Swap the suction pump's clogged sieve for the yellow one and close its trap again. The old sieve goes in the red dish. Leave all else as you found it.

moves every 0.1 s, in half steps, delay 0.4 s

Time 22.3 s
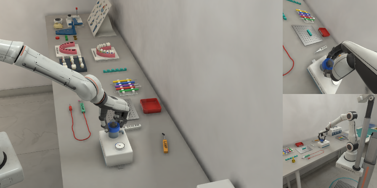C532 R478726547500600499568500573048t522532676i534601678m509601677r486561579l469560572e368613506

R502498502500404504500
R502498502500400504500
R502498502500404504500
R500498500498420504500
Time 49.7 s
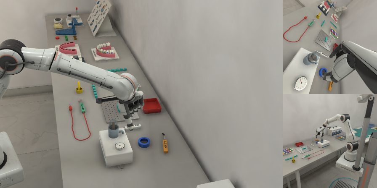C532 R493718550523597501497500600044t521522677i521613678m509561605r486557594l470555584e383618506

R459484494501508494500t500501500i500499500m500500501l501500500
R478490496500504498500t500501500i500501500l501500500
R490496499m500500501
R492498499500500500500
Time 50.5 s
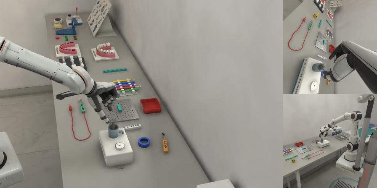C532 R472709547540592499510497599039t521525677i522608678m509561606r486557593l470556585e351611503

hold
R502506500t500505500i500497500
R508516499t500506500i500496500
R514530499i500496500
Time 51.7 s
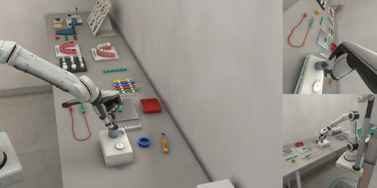C532 R477720547539592499510497599026t521535677i521601678m509561605r486557593l470556585e361612504

Rt500504500i500495500
Rt500499500i500495500
Rt500503499i500496499
Rt501510497i501490497m500500497r500501497l500500497
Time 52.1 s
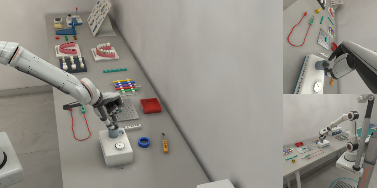C532 R477721547540592499510497599019t521539677i522597678m509561605r486557593l470556585e362612504

Rt502518495i502486496m500499495r500500496l500500496
Rt501518495i502485496r500500496l501500496
R498488498i502485496m500500495r499500496l501501496
R498474498m500500495r499500496l501501496
R500458500r500501496
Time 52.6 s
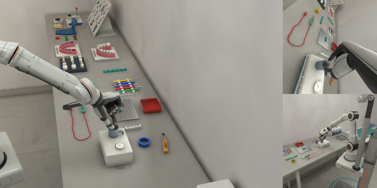C532 R477721547540592499510497599016t522540676i522594678m509561604r486557592l470556583e362612504

R502448498i502484496m500500496r500501496l500501497
R511444491500504500500t502516496m500500496r500501496l500501497
R524452480500506500500
R549492463500508500500m500501496r499501497l500501497
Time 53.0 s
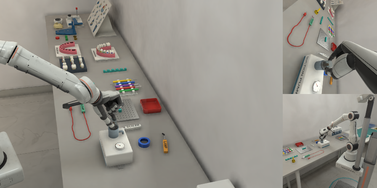C532 R477717547540592499510496599014t521542676i522593678m509561597r486557586l470557578e360611504

R570532451500510500500
R581552442500512500500
R581552442500512500500m500502498r500502499l500501499
R579552442500512498500
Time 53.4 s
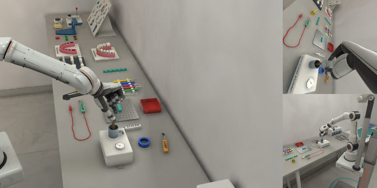C532 R481707544540592498513496599014t521541676i522593678m509561593r486558582l470558575e361611503

R577552444500512496500
R577554444498512496500r500502499
R573556447498512498500
R558564456500510498500
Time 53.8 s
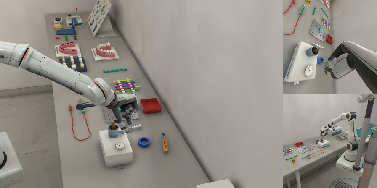C532 R499718531538592495522496598016t522541676i522593678m509563590r486559580l469559573e379616502

R541568470500510496500
R523560484500508496500
R507550493500506496500
R500538498
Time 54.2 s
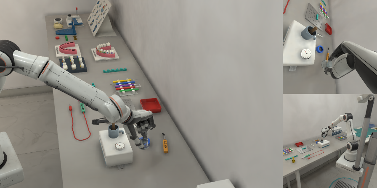C532 R515730519537592491530497595016t522541676i522593678m509564589r486561580l469559573e395624498

R496530500
R498522500
R498516500
R498508500
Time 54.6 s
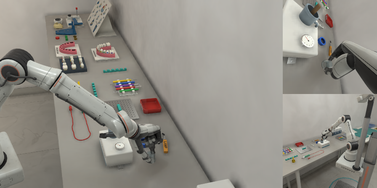C532 R520743516538592489535497594016t522541676i522593678m509564589r486561579l469559572e401629497

hold
hold
Rt501512497i502488497
Rt500504499i500496499
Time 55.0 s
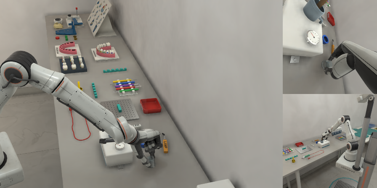C532 R520748516538592489535497594016t522541676i522593678m509564589r486561579l469559572e402630497

R498496500500498500500t500499500i500501500
Rt500499500i500501500
R498498498500498500500t500498500i500502500
R498496498t500498500i500502500
R498486500t500497500i500503500
R496472500
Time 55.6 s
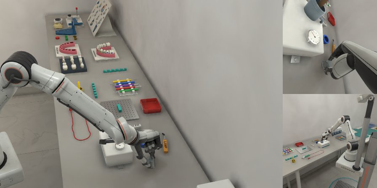C532 R520748516538592490534497594018t521540676i521595678m509564589r486561579l469559572e402630497

R496458500500498500500t500497500i500501500m500498507r500497504l501497504
R494448503t500497500m500499508r500495506l500498504
R479436512500496500500m500501510r500499507l501497508
R458432526500492500500m500500504r500499504l501499505
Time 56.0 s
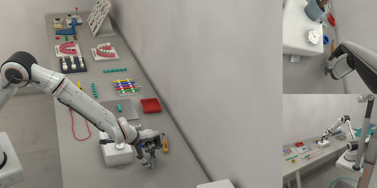C532 R520746516539592490533497594022t521537676i521598678m509564589r486561579l469559572e401629497

R436438540500490500500m500500503r500500503
R418450550500490502500i500501500m500500503r500500503l501500502
R411456555500488502500r500500503l500500502
R411456557500488502500m499500503r500500503l500500503
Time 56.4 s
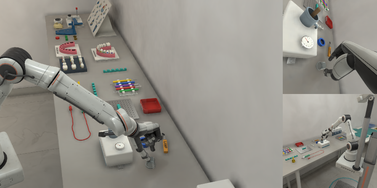C532 R517734518539592491531496595025t521534676i521599678m509563598r486558586l469556579e393623499

R411456557500488502500m499500503r500500503
R413456555500490502500r500500503l501500502
R417460552500490502500m500500502
R424462549500490502500m500499502
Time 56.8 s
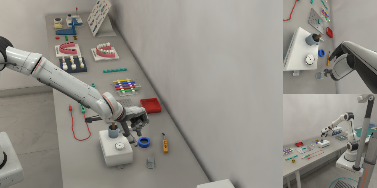C532 R500723529540591494523496597026t521534676i522600678m509563601r486558590l469556582e376615502

R438470540500490504500
R451476531m500500501
R470486519500496502500
R485494507
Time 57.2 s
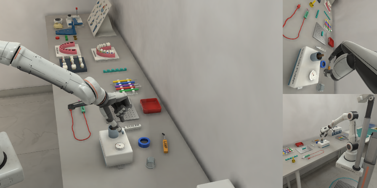C532 R482714541541591496515497599026t521534676i522600678m509562604r486558593l470556584e359611503

R492496505502498502500
R494496505
R494496503
hold
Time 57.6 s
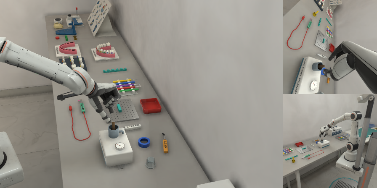C532 R473709547541591498511497599026t521534676i522600678m509562605r486558593l470556584e352611503

hold
hold
hold
hold
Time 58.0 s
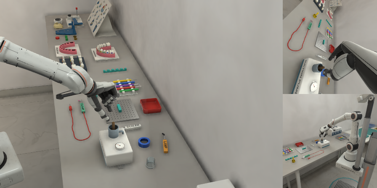C532 R472709548540592499511496599026t521534676i522600678m509562605r486558593l470556584e351610503

R500500498
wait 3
R504508500t500503501i499495500
R510518499
R514530499t500504500i500495500
R516538498t500505500i500494500
R516540498t500505500i500494500
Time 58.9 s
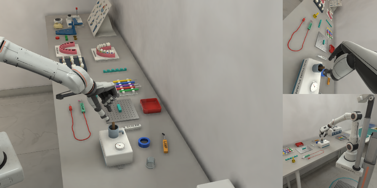C532 R472709548540592499511496599025t521534676i522600678m509562605r486558593l470556584e352611503

R516534498t500504500i500494500
R512524499t500505500i500494500
R506516499t500505500i501494500
R502506500t500505500i501494500
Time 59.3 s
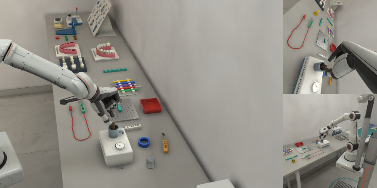C532 R476717547540592499511497599016t521540677i522593678m509562605r486558593l470556584e359611504

Rt500505500i501494500
R498498498t500505500i500494500
Rt500505500i500494500
Rt500505500i501494500
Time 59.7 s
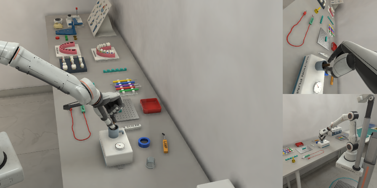C532 R478722547540592499511497599007t522546677i523586678m509562605r486558593l470556584e363612504

Rt500503499i501496499
Rt501510497i502490496m500500497r500500498l500500498
Rt501516494i502484493m500499495r500500496l500500496
R500498500t502518494i503483493l501500496
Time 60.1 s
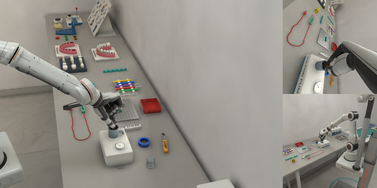C532 R478721547540592499511496599000t521550677i523580679m509562605r486558593l470556584e362612504

R500488500t502518494i503482494m500500495r500500496l501501496
R498476498i503483494m500500495r499500496l501501496
R498460498r499500496
R498448500m500500496r500501496l500501497
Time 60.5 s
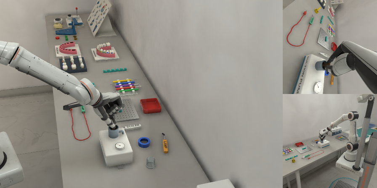C532 R478721547540592499511496599000t521551676i523578678m509561601r486558590l470556581e363612504

R500440502500498500500m500500496r500501496l500501497
R505440510500496500500
R520462538500494502500m500500496r500501497l500501497
R535490569500492502500
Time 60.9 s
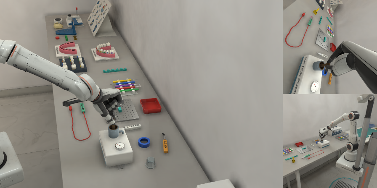C532 R478714547540592499511496599000t521551676i523578678m509562596r486558585l470557577e359611504

R544512584498492500500m500501497r499502498l500501498
R545522588500492498500
R545526588502490498500m500502498r499502498
R547526588502490498500
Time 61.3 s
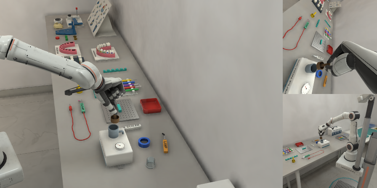C532 R482706556539592501506497600000t521551676i523578678m509562591r486559581l469559573e362612505

R545524588502490498500
R543524588504490498500
R545526588504490498500
R545526588504490498500
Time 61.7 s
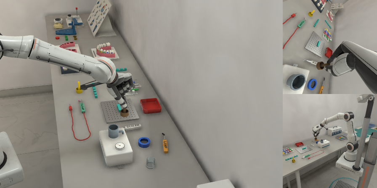C532 R492711575539592502500498600000t521551676i523578678m509564589r485561580l469559572e378617512

R545524588504492498500
R544524586504492496500
R545526588502490496500
R544526586502490498500
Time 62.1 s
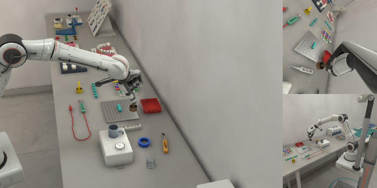C532 R502717595538592505492498600000t521551676i523578678m509564589r485561579l469559572e393626521

R542522580504492498500
R537518571504492498500
R529514555
R522512538504496496500
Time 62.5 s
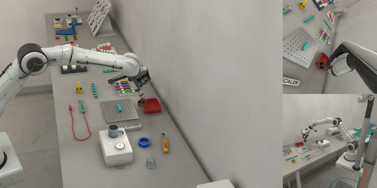C532 R512723614538592507486498599000t521551676i523578678m509564589r485561579l469559572e406640532

R512506525
R507502513502498498500
R505500510
R505502508502498500500
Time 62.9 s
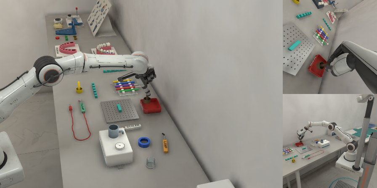C532 R519727627538592510482497598000t521551676i523578678m509564589r485561579l469559572e415655539

R502500504t504518494
hold
hold
hold
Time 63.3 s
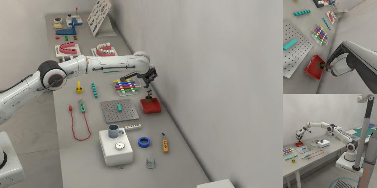C532 R520728630538592511480497598000t521551676i523578678m509564589r485561579l469559572e417660541

hold
R500512498
R498526498
R498538498
R498542498
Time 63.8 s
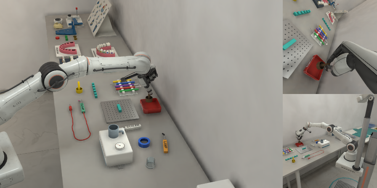C532 R521728630538592511480497598000t522551676i523578678m509564589r485561579l469559572e417661541

R498536498
R500524498
R500508498
hold
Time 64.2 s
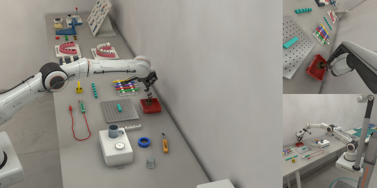C532 R521736630538592511480497598000t522551676i523578678m509564589r485561579l469559572e417662542

R498496498
hold
hold
hold
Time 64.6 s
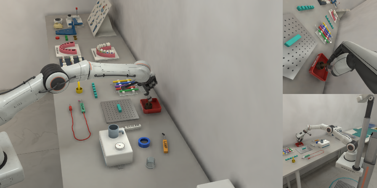C532 R521739630538592511480497598000t522551676i523578678m509564589r485561579l469559572e418663542

hold
R498496498
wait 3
Rt501509497i501491497
Rt499500500i500499500
R500498496500498500500t500499500i500501500
Rt500499500i500502500
R498498498500498500500t501499500i500502500
R496496498t501498500i500503500
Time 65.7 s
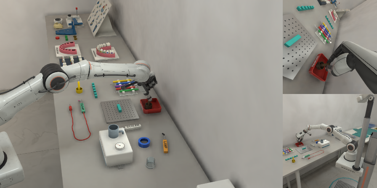C532 R521739630538592511480497598000t522551676i523579678m509564589r485561579l469559572e418663542

R498488498500498500500t500492499i498511499m500497504r500500504l501498504
R498476498t499487500i498515500m500499505r500498505l500498504
R498462498t499487500i498515500m500498511r500497510l501497508
R494452501500498500500t500493500m500501507l501498506
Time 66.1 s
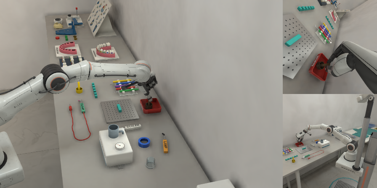C532 R521739630538592511479497598003t522549677i523581679m509564589r485561579l469559572e418663542

R472448505500494500500m500500504r500500505l501500505
R445454513500490500500m500500503r500500503l501500502
R422472522500488498500m500500503r500500503l501500503
R406492527500488500500
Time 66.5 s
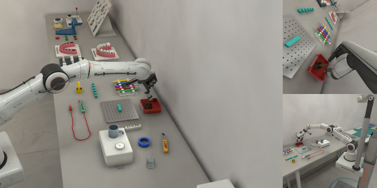C532 R521733630538592512478497597022t521536677i521597678m509562597r486558587l469556579e418662541

R398502530500486500500m500500503r500499502
R400502528500486500500m499500503l500500501
R402500527500488502500m499500503
R400500528500486502500
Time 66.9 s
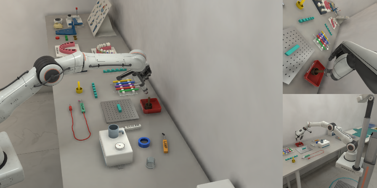C532 R508726635538591515470497595024t521535676i521599678m509562601r486558592l470556583e408648541

R400500528500486500500
R402502527500486500500
R402502527500486502500
R402500527500486502500
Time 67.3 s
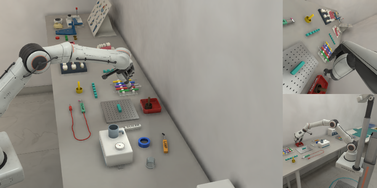C532 R486726642537591519461497592024t521535676i521599678m509561604r486557593l469555584e398637541

R402500527500486502500
R400500528500488502500
R402500527500488500500
R404500527502486500500
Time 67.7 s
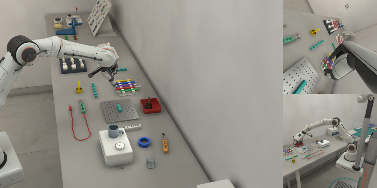C532 R464727649535591523452497588024t521535676i521599678m509561604r486557593l469555584e388631541

R404500527502486502500
R404500527500486502500
R412500525500488500500
R424500519500490500500
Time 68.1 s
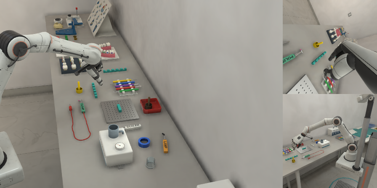C532 R442727656534590526444497583024t521535676i521599678m509561604r486557593l469555584e380627541

R439498516500492502500
R457498510502494502500
R472500505502494502500
R484498502
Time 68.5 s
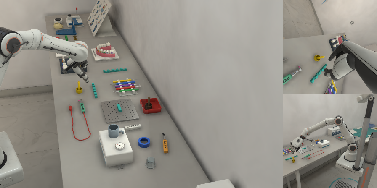C532 R422728662531590529436497577024t521535676i521599678m509561604r486557593l469555584e373624542

R488498503
R488498501500498500500
hold
hold
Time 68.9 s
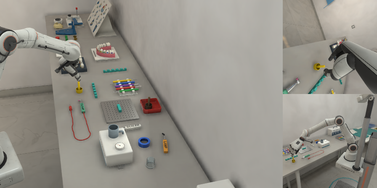C532 R414728665530590531433497574024t521535676i521599678m509561604r486557593l469555584e371624543

R500498498
Ri501499500
hold
Rm500500501
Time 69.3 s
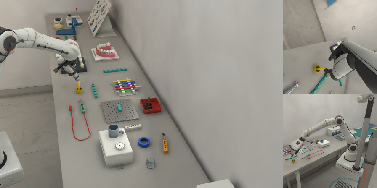C532 R412728666529590531432497573024t521535676i521599678m509561604r486557593l469555584e371624543

Ri499499499
hold
R500498498t500502501i499497500
R504506500t500504500i500496500
R508518503t500504500
R513530507t500505500i500495500
R515536509i500496500
R515538511t500504500i500496500
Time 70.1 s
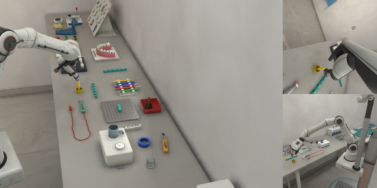C532 R412729666529590531432497573022t522537677i522597678m509561605r486557593l469555584e371625544

R513534511t500504500i500495500
R509524505t500504500i500495500
R506514501t500504500i500495500
R502504502t499504500i500495500
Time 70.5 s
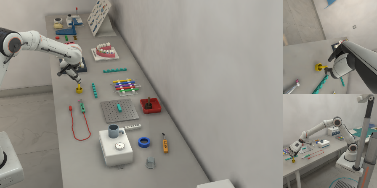C532 R415737668529590531432497573014t522541677i522593678m509561605r486557593l469555584e375629548

Rt499504500i500495500
Rt499504500i500495500
R500496496t500505500i500494500
Rt500505500i500494500
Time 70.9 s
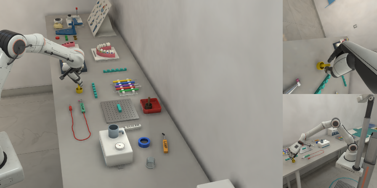C532 R417741670529590531432497573007t522546677i522587678m509561605r486557593l469555584e377631551

Rt500505500i501494500
Rt501506498i501493498m500500499r500500499l501500499
Rt501512496i502487495m500500496r500500496l501501496
Rt502518493i503482492m500500495
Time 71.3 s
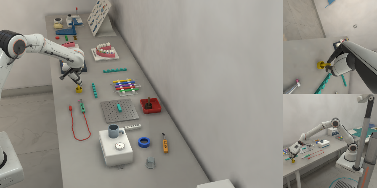C532 R417741670529590531432497573000t521551677i522581679m509561605r486557593l469555584e377631551

Ri503483493m500500495r500500496l501501496
R500492498t502519494i503482494m500500495r500500496l501501497
R500480498i503482494m500500496r500501496l501501497
R500460496500504500500m500500496r500501496l500501497
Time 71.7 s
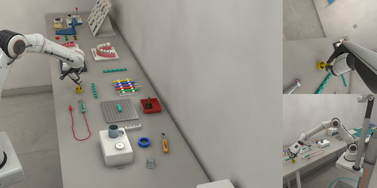C532 R417741670529590531432497573000t521552677i523579678m509562602r486557590l470556581e377631551

R501438492500508500500t501518494i503481493m500500496r500501496l500501497
R508422477500510500500
R518418458500514500500m500500496r500501496l500501497
R528430437500516500500m500500496l500501497
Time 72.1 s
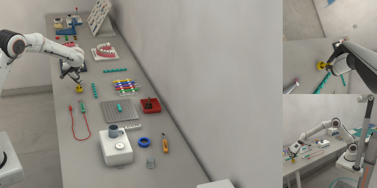C532 R417737670530590531433497574000t522552676i523580679m509562597r486558586l470557577e376629549

R537450420500518500500
R542468410498518502500m500501497r499502498
R545480405498516500500
R547486405498516500500
